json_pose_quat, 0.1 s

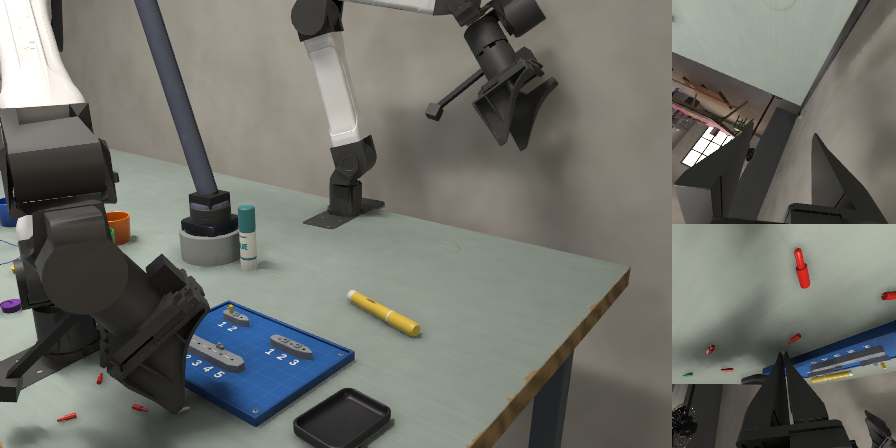R 255 -324 14, 37 48 -80, -80 60 -1, 4. L 366 305 170, 62 -28 -73, 13 96 -26, 75. Camera 657 -656 361, -51 79 -32, 84 54 0
{"right": {"position": [0.255, -0.324, 0.014], "rotation": [0.286, -0.425, 0.847, 0.139], "gripper": 0.004}, "left": {"position": [0.366, 0.305, 0.170], "rotation": [0.337, 0.019, 0.930, -0.146], "gripper": 0.075}}

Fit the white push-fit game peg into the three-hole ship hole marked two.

{"right": {"position": [0.254, -0.324, 0.026], "rotation": [0.272, -0.430, 0.850, 0.134], "gripper": 0.000}}
